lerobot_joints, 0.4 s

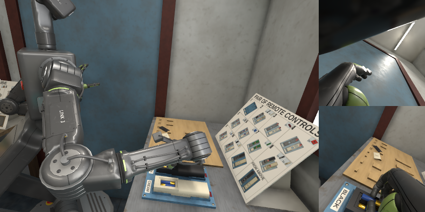R joints -20 63 28 90 111 -84 -58, 326 -447 35, -9 27 -96, 65 75 15, 0, tips 17 35 106, 19 56 108, 6 44 66, -10 41 59, -22 41 54. L joints -45 16 -17 138 6 66 -5, 217 148 264, 84 -24 49, 44 -24 -86, 96, tips 15 12 123, 21 -106 124, 4 -106 125, -13 -107 122, -28 -104 102. Torso joints 361. Base. Camera -18 -821 435, 56 76 -33, 81 -58 8
{"right_j1.pos": -20.5, "right_j2.pos": 62.7, "right_j3.pos": 28.4, "right_j4.pos": 90.4, "right_j5.pos": 110.7, "right_j6.pos": -84.2, "right_j7.pos": -57.9, "right_grip.pos": 0, "right_thumb_x.pos": 17.4, "right_thumb_y.pos": 35.2, "right_thumb_z.pos": 106.2, "right_index_x.pos": 18.6, "right_index_y.pos": 56.1, "right_index_z.pos": 107.9, "right_middle_x.pos": 6.0, "right_middle_y.pos": 44.0, "right_middle_z.pos": 66.3, "right_ring_x.pos": -9.6, "right_ring_y.pos": 41.1, "right_ring_z.pos": 59.4, "right_little_x.pos": -21.6, "right_little_y.pos": 40.6, "right_little_z.pos": 54.0, "left_j1.pos": -44.8, "left_j2.pos": 15.6, "left_j3.pos": -17.3, "left_j4.pos": 138.5, "left_j5.pos": 6.0, "left_j6.pos": 65.6, "left_j7.pos": -4.7, "left_grip.pos": 100, "left_thumb_x.pos": 15.0, "left_thumb_y.pos": 12.0, "left_thumb_z.pos": 123.1, "left_index_x.pos": 21.1, "left_index_y.pos": -105.7, "left_index_z.pos": 124.2, "left_middle_x.pos": 4.0, "left_middle_y.pos": -106.2, "left_middle_z.pos": 125.3, "left_ring_x.pos": -12.5, "left_ring_y.pos": -106.9, "left_ring_z.pos": 121.6, "left_little_x.pos": -28.2, "left_little_y.pos": -104.4, "left_little_z.pos": 102.2, "t1.pos": 361.4, "forward.pos": 0.0, "left.pos": 0.0, "turn_left.pos": 0.0}

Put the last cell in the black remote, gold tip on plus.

{"right_j1.pos": -16.3, "right_j2.pos": 64.4, "right_j3.pos": 22.5, "right_j4.pos": 85.7, "right_j5.pos": 113.8, "right_j6.pos": -86.3, "right_j7.pos": -57.9, "right_grip.pos": 0, "right_thumb_x.pos": 17.4, "right_thumb_y.pos": 38.0, "right_thumb_z.pos": 105.0, "right_index_x.pos": 19.5, "right_index_y.pos": 52.2, "right_index_z.pos": 105.9, "right_middle_x.pos": 5.9, "right_middle_y.pos": 44.1, "right_middle_z.pos": 66.8, "right_ring_x.pos": -9.6, "right_ring_y.pos": 41.3, "right_ring_z.pos": 59.3, "right_little_x.pos": -21.5, "right_little_y.pos": 40.6, "right_little_z.pos": 53.2, "left_j1.pos": -44.8, "left_j2.pos": 15.7, "left_j3.pos": -17.2, "left_j4.pos": 138.5, "left_j5.pos": 6.0, "left_j6.pos": 65.7, "left_j7.pos": -4.7, "left_grip.pos": 100, "left_thumb_x.pos": 15.0, "left_thumb_y.pos": 12.0, "left_thumb_z.pos": 123.1, "left_index_x.pos": 21.1, "left_index_y.pos": -105.6, "left_index_z.pos": 124.2, "left_middle_x.pos": 4.0, "left_middle_y.pos": -106.2, "left_middle_z.pos": 125.3, "left_ring_x.pos": -12.6, "left_ring_y.pos": -106.9, "left_ring_z.pos": 121.5, "left_little_x.pos": -28.2, "left_little_y.pos": -104.3, "left_little_z.pos": 102.2, "t1.pos": 361.4, "forward.pos": 0.0, "left.pos": 0.0, "turn_left.pos": 0.0}
